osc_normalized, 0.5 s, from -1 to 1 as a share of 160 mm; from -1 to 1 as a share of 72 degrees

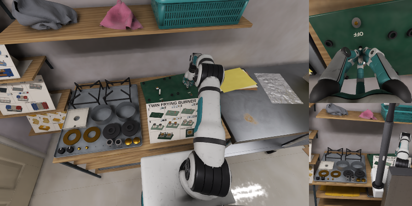R 741 -211 105, 0 0 -100, 81 59 0, 5, tips 0 -11 145, 11 -4 146, 6 9 146, -6 8 146, -10 -3 146. Base. Camera 17 175 896, 59 -8 -81, -14 -99 0

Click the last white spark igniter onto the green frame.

[0.000, 0.004, 0.003, 0.000, 0.000, 0.000, 0.76, 0.000, -0.128, 0.044, 0.162, -0.052, 0.073, 0.102, 0.140, 0.073, -0.103, 0.142, 0.074, -0.165, -0.054, 0.075, 0.000, 0.000, 0.000]
